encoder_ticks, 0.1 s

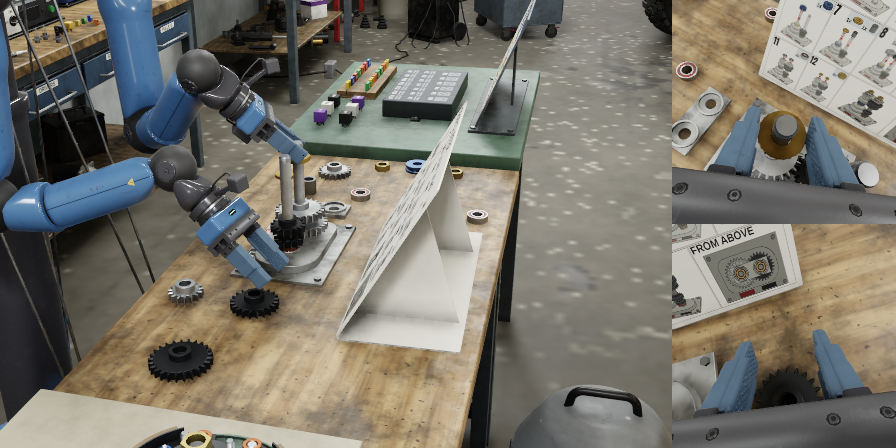R joints -11 -13 122 -16 -64 -160, 505 -184 81, 73 -10 -68, -13 -99 0, 54. L joints -41 3 127 -42 -101 -136, 475 65 193, 67 28 -68, 38 -92 0, 44. Torso joints 683. Base. Camera 941 -1332 734, -25 87 -43, 96 26 -2
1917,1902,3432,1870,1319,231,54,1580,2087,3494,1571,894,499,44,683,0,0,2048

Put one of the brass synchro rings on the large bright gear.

1918,1902,3432,1870,1320,230,54,1580,2062,3461,1577,937,538,35,683,0,0,2048
